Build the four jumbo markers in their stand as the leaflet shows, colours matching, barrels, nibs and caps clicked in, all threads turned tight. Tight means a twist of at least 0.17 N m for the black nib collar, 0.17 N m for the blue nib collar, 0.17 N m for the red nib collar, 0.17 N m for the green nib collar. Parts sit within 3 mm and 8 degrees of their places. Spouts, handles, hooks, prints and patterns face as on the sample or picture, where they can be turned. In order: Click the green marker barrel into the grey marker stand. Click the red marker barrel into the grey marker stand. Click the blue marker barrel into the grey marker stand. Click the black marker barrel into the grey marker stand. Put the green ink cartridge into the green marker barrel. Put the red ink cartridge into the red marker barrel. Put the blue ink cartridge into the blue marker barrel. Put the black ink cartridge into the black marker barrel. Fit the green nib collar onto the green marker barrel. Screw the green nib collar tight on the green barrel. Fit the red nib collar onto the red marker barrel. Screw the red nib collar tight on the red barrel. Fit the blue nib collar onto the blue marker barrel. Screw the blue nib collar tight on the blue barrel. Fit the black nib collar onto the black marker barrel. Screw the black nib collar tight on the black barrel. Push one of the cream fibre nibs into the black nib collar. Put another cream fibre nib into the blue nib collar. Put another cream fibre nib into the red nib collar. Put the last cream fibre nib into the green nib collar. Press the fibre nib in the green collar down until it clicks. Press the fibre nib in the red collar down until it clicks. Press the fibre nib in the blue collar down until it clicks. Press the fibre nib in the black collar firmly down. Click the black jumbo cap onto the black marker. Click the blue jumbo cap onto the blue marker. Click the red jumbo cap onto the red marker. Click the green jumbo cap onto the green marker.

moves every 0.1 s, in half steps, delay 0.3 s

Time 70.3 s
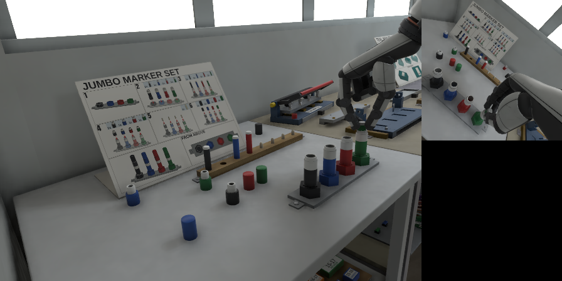C518 R584551411500600498429501571005t521551676i534577678m509578678r486561580l469559572e629464293

Rt500499500i500502500m500502500
Rt500499500i500503500m500503500
Rt500498500i500503500m500503500
Rt500494500i500509500m500509500r500497504l501498505
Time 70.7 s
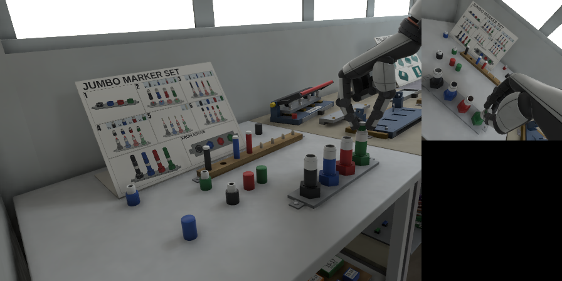C518 R584551411500600498429501571008t521549677i534578679m509579678r486561580l469559572e629464293

Rt500495500r500496505l500498504
Rt500498500m500505500r500497509l501498508
Rt500501500r500499507l500499505
Ri500500499r500500506
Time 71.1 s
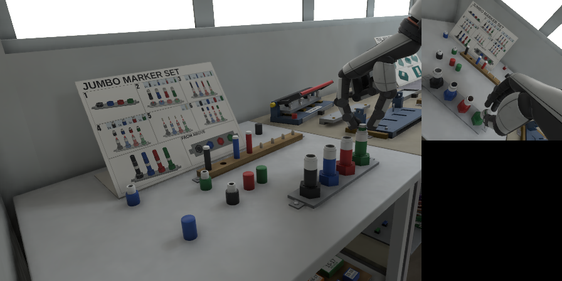C518 R584551411500600498429501571020t521544677i534586679m509586678r486559582l469557575e629464293

Rr500500503l500500502
Rr500500503l501500502
Rl501500502
Rl501500502
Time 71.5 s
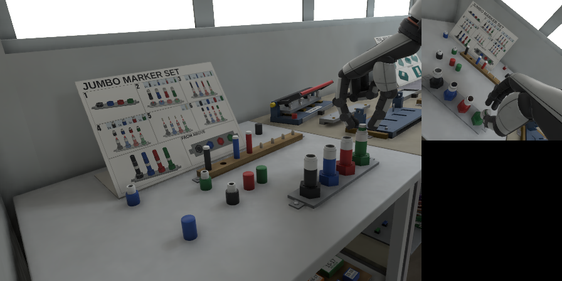C518 R584551411500600498429501571023t521544677i534588678m509588678r486557591l469556581e629464293

R501494498t500496500i500504500m500504500r500500501
R501482498l500500502
R492468504
R473458512
R446466522
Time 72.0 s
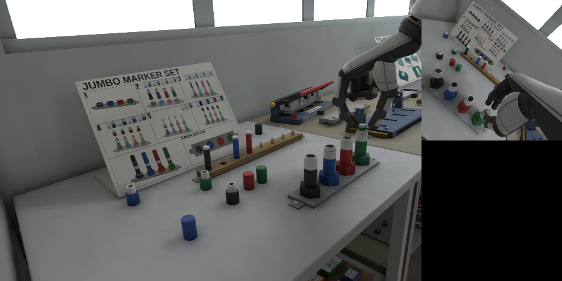C518 R584549411500600498429501571029t521541677i534591678m509592678r486557594l470556584e629464293

R416484532
R397500540
R392506544503500500500
R392510544
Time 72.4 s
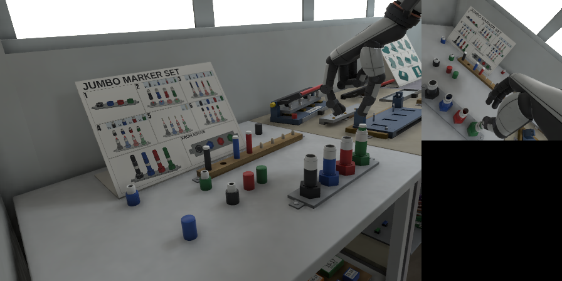C518 R573543415500600498429502571030t521540677i534592678m509592678r486557594l469556585e629463299

R392510544505500504500
R393512542
R391514541
R401518538503500502500
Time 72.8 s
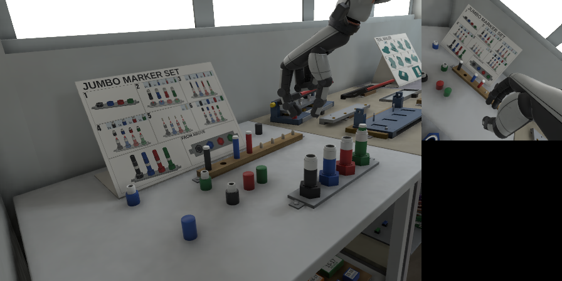C518 R549545426501600498429502571030t521540677i534592678m509592678r486557594l469556585e622463316

R413518535
R435516526
R462514514
R484510508
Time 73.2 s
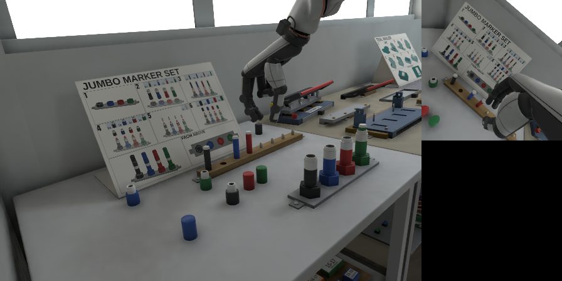C518 R527548434501600499429502571030t521540677i534592678m509592678r486557594l469556585e611467331

hold
hold
hold
hold
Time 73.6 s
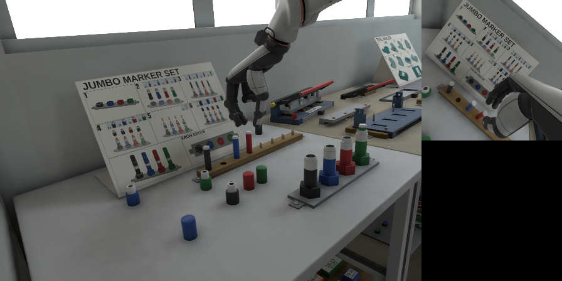C518 R521551437501600500429501571030t521540677i534592678m509592678r486557594l469556585e607469334

hold
R504498498
hold
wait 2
R501504498
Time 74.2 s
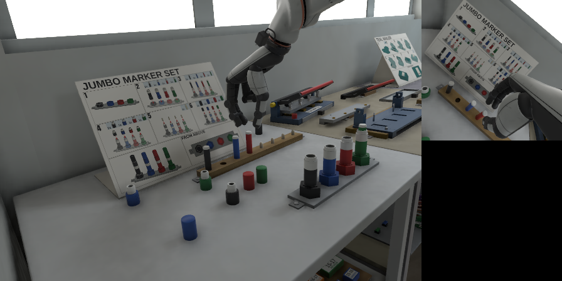C518 R521551437500600500429500571030t521540677i534592678m509592678r486557594l469556585e608469334

R502512497
R504524498
R503530500502500501500
R503528500
R501518498
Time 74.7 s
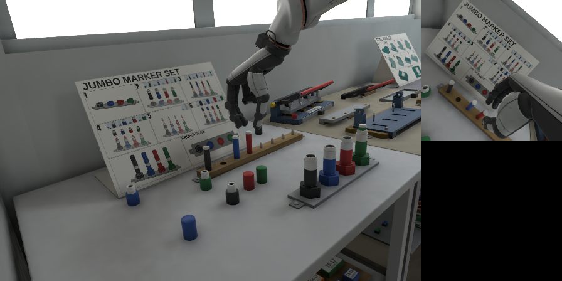C518 R521553437500600500429500571030t521540677i534592678m509592678r486557594l469556585e607469334

R501506498
hold
R504498498
hold
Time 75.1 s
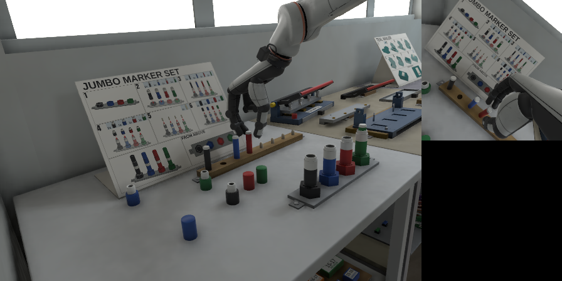C518 R521558437500600501429499571030t521540677i534592678m509592678r486557594l469556585e607469335

Rt500504500i500498500m500497500
Rt500506500i500496500m500495500
Rm500495500
Rt500505500i500496500m500495500
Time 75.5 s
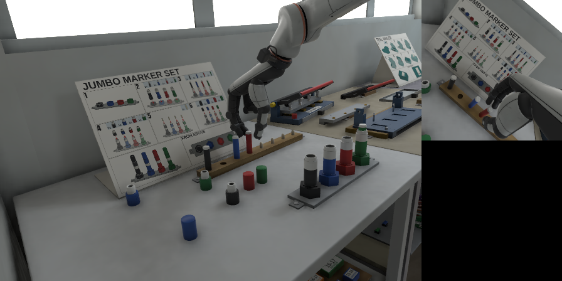C518 R521559437500600501429499571030t521541677i534592678m509592678r486557594l469556585e607469335

Rt500504500i500496500m500495500
Rt500504500i500496500m500495500
Rt500504500i500496500m500495500
Rt500504500i500496500m500495500
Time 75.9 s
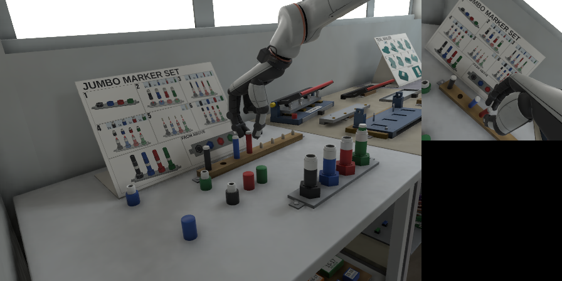C518 R521559437500600501429499571017t521548677i534587678m509586678r486557594l469556585e607469335

Rt500504500i500496500m500494500
Rt500499500i500495500m500499500
Rt500503499i499499500m500498499
Rt501509497i499499499m500497498r500500497l501500497
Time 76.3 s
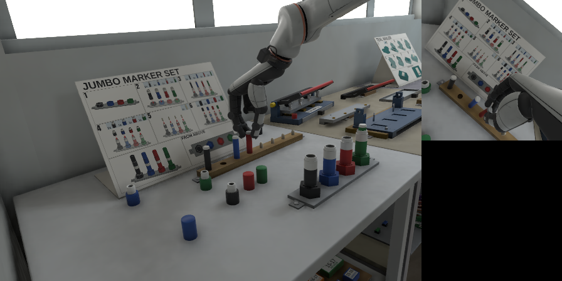C518 R521559437500600501429499571009t521551677i534583678m509580678r486557594l469556585e607469335

Rt501512497i499499499m500496498r500500496
Rt501510497i499497499r500500496l501501496
Ri499495499m500495498r500500496l501501496
Rt500508498r500500496
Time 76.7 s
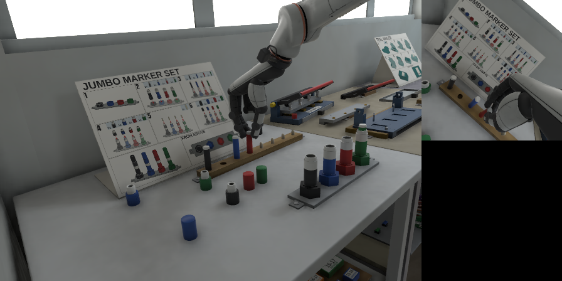C518 R521559437500600501429499571007t521552677i534581678m509579678r486557593l470556584e607469335

Ri499495498r500501496l500501497
Rr500501496l500501497
hold
R501496498r499501496l500501497
